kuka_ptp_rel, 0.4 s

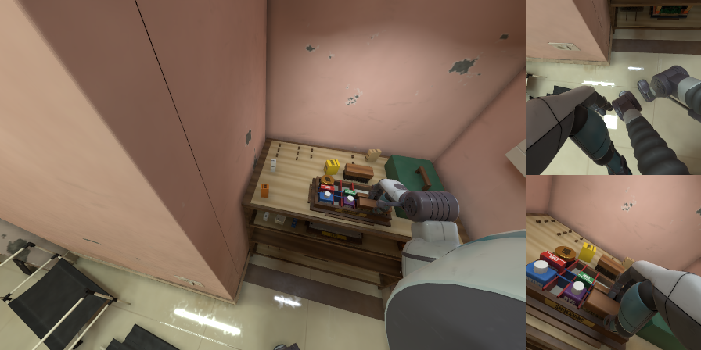R joints -4 12 42 131 19 -75 12, 386 -581 861, 11 -6 -99, 80 -59 13, 33, tips 21 31 153, 34 84 155, 9 84 154. L joints -23 15 -15 133 7 -101 24, 74 143 674, -78 -5 -63, -63 -3 78, 119, tips 21 14 152, 30 -130 154, 6 -130 154. Torso joints 509. Base. Camera 169 -29 1477, 62 -24 -75, -36 -93 0

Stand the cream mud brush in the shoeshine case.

R: PTP_REL {A1 0.01, A2 -0.02, A3 0.03, A4 -0.09, A5 0.04, A6 0.08, A7 -0.05}
R: GRIP(36.0)
R: SET_thumb({thumb_x 0.2, thumb_y -2.3, thumb_z 0.3})
R: SET_index({index_x 0.1, index_y 3.4, index_z 0.2})
R: SET_middle({middle_x 0.1, middle_y 3.4, middle_z 0.3})
L: PTP_REL {A1 0.02, A2 -0.02, A3 -0.04, A4 0.03, A5 -0.06, A6 -0.04, A7 0.03}
